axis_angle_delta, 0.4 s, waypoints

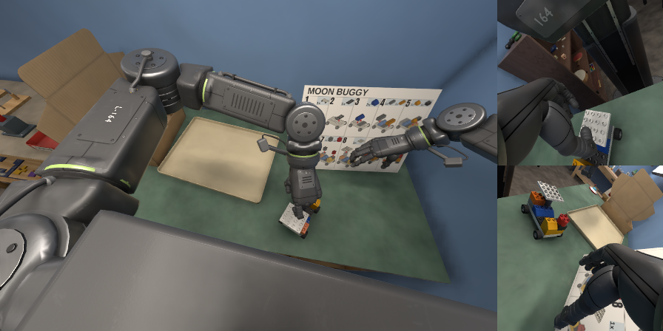R 469 -289 139, 0 0 -100, -12 99 0, 80, tips 13 -7 104, 18 85 106, 3 85 106, -11 86 102, -23 82 89. L 279 -57 180, 2 2 -100, 92 40 3, 20, tips 14 -17 90, 14 -63 91, 5 -37 62, -8 -34 55, -18 -32 50. Camera 120 14 582, 50 12 -86, 23 -97 0

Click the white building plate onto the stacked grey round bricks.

right position: 0.0 0.0 0.0; gripper: 8.0; thumb: 0.0 0.0 0.0; index: 0.0 0.1 0.0; middle: 0.0 0.0 0.0; ring: 0.0 0.0 0.0; little: -0.1 0.3 -0.2
left position: 1.4 3.3 4.3; rotation: 0.68 0.72 -0.14 0.3; gripper: 2.1; thumb: 0.0 0.0 0.0; index: 0.0 0.0 0.0; middle: 0.0 0.0 0.0; ring: 0.0 0.0 -0.1; little: 0.0 0.0 0.0
